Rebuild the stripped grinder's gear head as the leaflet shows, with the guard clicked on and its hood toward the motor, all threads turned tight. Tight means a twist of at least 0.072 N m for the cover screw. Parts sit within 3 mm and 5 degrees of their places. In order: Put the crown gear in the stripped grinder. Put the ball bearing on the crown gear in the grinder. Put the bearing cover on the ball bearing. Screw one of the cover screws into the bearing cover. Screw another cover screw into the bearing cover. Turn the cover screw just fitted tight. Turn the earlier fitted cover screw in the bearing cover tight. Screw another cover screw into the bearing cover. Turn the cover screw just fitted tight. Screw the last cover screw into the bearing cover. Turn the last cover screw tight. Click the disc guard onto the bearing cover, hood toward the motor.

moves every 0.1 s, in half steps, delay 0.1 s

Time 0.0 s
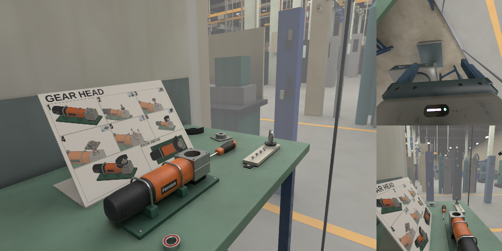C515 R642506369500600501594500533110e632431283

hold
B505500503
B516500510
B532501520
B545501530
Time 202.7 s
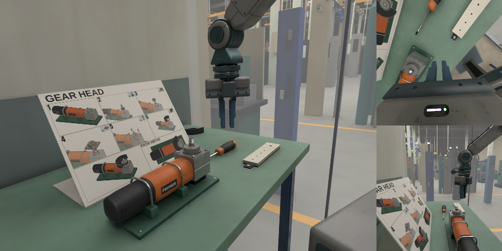C515 R522543400500600500600500496012e576436350

B536502545
R496502502 B548503563
B556504571
R497500499 B559504572
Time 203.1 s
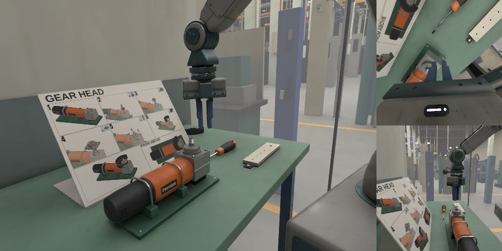C515 R504543402500600500600500509012e566436357

B557504569
B549504561
B538503547
R504498498 B524502528
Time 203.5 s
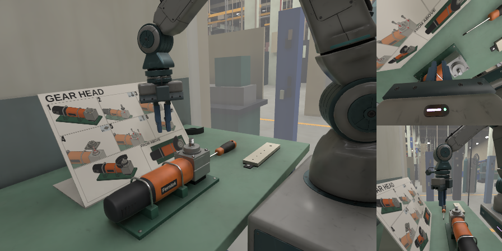C515 R477543399500600500596500527012e546436367

B510501509
R505500502
hold
hold
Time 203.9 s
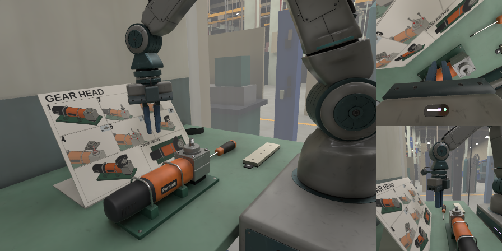C515 R473543398500600500595500530012e540436369

R498500501
hold
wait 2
R510502507 B500500500
R524504515500498500505
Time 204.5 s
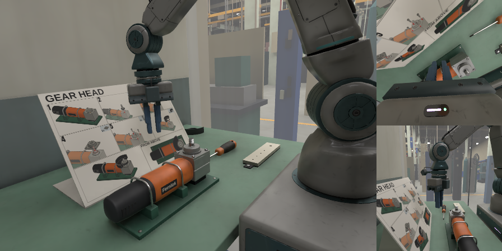C515 R472543398500600500595500530012e540436369

R544508531500494500500
R562510545500492500505
R574512557500490500500
R580514565500488500505
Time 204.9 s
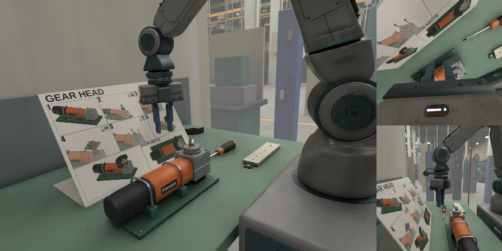C515 R481545404500600500594500534022e544434371

R578516572500488500500
R575516576500490500505
R569516581500490500500
R565516583500488500505
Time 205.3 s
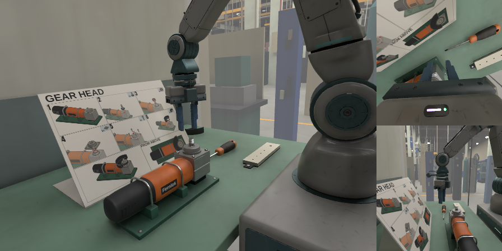C515 R497548419499600500591501541032e549434374

R559516588500488500500
R552516591502490499505
R544516594501490497500
R537516597499488498505
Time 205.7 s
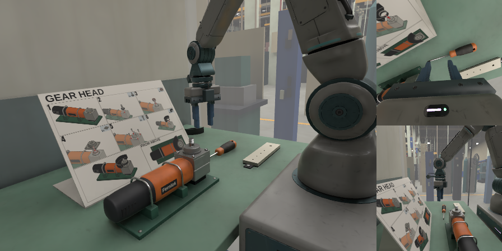C515 R510551437499600500587501549042e548436382

R529516603500488500500
R521518605501490502505
R510518605502490499500
R502516607502490499505
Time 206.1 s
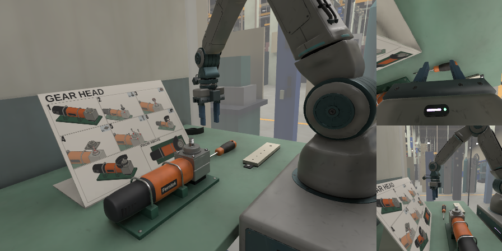C515 R516555459500600499583501556052e544442396

R493516606502488499500
R486516605501488502505
R478518604501488502500
R471518603500490500505
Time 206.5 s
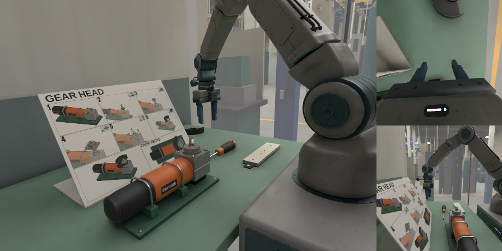C515 R515558481500600499578500562062e540452411

R466518601502490499500
R461516599503490501505
R457516594503488501500
R457518589500490500500
